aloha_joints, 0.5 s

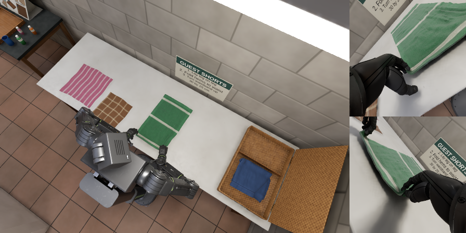R joints 18 42 -93 102 -44 -46 95, 297 -79 42, 21 11 -97, 85 47 24, 0, tips 13 44 100, 23 48 106, 4 42 103, -10 41 102, -23 42 92. L joints 24 50 -100 111 -19 -64 106, 266 173 43, -5 -1 -100, -100 0 5, 44, tips 12 -11 105, 18 -68 105, 4 -68 106, -10 -68 102, -24 -69 92. Torso joints 935. Base. Camera 94 -281 1583, 30 16 -94, 54 -84 3
[0.427, 0.866, -1.749, 1.942, -0.334, -1.124, 1.846, 0.54, 0.012, -0.011, 0.105, 0.018, -0.068, 0.105, 0.004, -0.068, 0.106, -0.010, -0.068, 0.102, -0.024, -0.069, 0.092, 0.314, 0.728, -1.627, 1.775, -0.771, -0.795, 1.655, 0.00, 0.013, 0.044, 0.100, 0.023, 0.048, 0.106, 0.004, 0.042, 0.103, -0.010, 0.041, 0.102, -0.023, 0.042, 0.092, 0.935, 0.000, 0.000, 0.000]

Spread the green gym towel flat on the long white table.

[0.378, 0.845, -1.763, 1.900, -0.348, -1.114, 1.868, 0.55, 0.012, -0.011, 0.105, 0.018, -0.068, 0.105, 0.004, -0.068, 0.105, -0.010, -0.068, 0.102, -0.023, -0.069, 0.092, 0.263, 0.731, -1.636, 1.707, -0.934, -0.738, 1.758, 0.00, 0.017, 0.064, 0.087, 0.017, 0.030, 0.097, 0.004, 0.038, 0.101, -0.010, 0.041, 0.102, -0.023, 0.042, 0.092, 0.935, 0.000, 0.000, 0.000]
